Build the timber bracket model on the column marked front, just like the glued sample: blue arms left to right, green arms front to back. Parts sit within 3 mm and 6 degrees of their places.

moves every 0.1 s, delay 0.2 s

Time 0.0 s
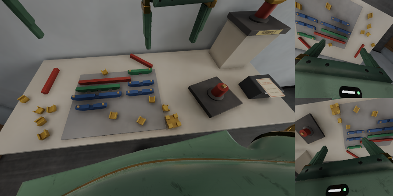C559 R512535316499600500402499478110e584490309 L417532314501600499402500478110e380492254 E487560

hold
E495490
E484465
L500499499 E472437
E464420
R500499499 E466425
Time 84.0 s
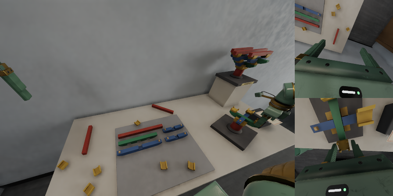C537 R653608339500600502585499553044e630541270 L401539300501600499408500461110e382495231 E477538

R500478500
R493478499
R480483499500499499500
R465489500500498500504
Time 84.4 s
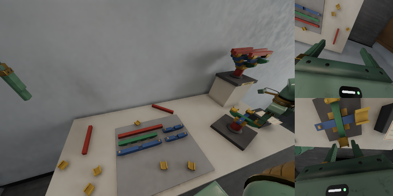C537 R653601339500600502585499553044e631539269 L401539300501600499408500461110e382495231 E477538

R453495500500498500500e501503492
R448498499499498500500e501506494
R446499499499497501500
R446500497500497501500
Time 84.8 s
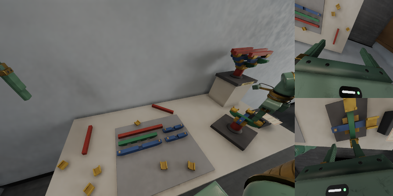C537 R639595339501600502584498555048e631538265 L402538300501600499408500461110e382495231 E477538

R446501494500498501500
R446500494499498501500
R446500494499497501500e498503512
R446500492500497501500e497504514
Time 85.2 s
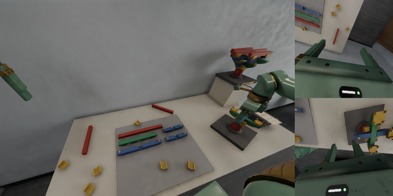C537 R616596338501600502581498558048e631540265 L401539300501600499408500461110e382495231 E477538

R446500491500497501500e496501517
R447499491e495499522
R447500490499498500500
R447500489499497500500
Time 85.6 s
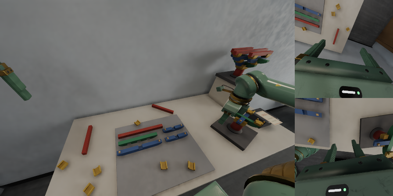C537 R592595335501600502579498561048e630540271 L402538300501600499408500461110e382495231 E477538

R447500488500497501500
R448500487500498501500
R448500485499498501500
R448499484499497501500
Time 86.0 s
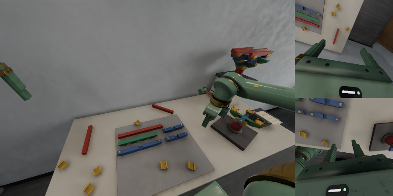C537 R569595330501600502577498564048e626538284 L402538300501600499408500461110e382495231 E477538

R449499483500497501500e471493541
R449500482500497501500
R450500481500497500500
R450500480
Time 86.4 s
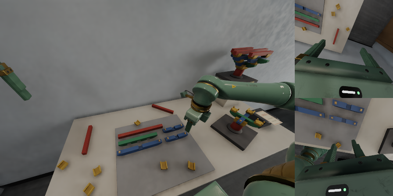C537 R546596323501600501574499567048e616536301 L402538300501600499408500461110e382495231 E477538

R450500479500498501500
R451502477500497501500
R452504476500497501500
R453506476499497501500
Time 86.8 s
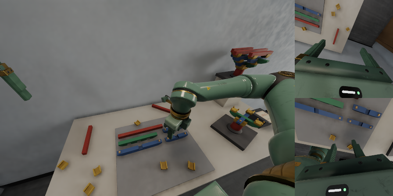C537 R524596314501600501572498570048e596535319 L402539300501600499408500461110e382495231 E477538

R453509475
R454513474500498500500e439509513
R455515473500497501500
R457518472500497501500
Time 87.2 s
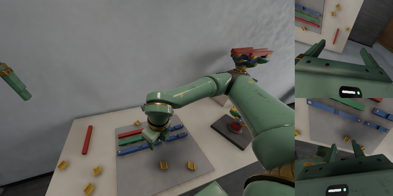C537 R503599303501600501569499572048e571539330 L402538300501600499408500461110e382495231 E477538

R459520471500498501500
R460522471500498501500
R461524471500497501500
R461524470500497501500
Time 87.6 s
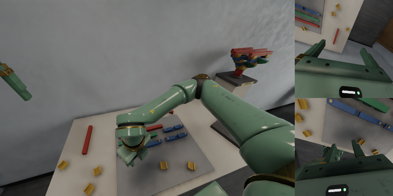C537 R485606290501600501566499575048e545545331 L401539300501600499408500461110e382495231 E477538

R461524470500497501500
R461525471500497500500
R461525470
R463524471500498501500
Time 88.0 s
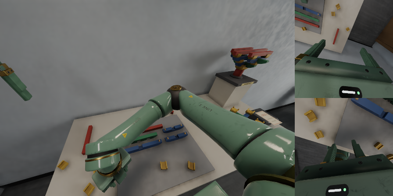C537 R468617277500600500563499578048e523553324 L401539300501600499408500461110e382495231 E477538

R465522473500497501500
R471518478
R480512485500499501500
R489507491
